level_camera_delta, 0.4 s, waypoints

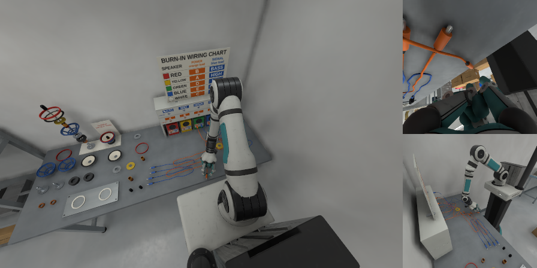R 37 877 344, -13 78 -61, 8 -61 -79, 47, tips 0 37 64, -16 13 80, 17 23 146, -17 23 146, 13 2 78. Base. Camera 918, 0 80 61, 100 0 0

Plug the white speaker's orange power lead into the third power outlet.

R500489499500503501497t500496526i522485443m500500499r500500500l482503442 B500500500
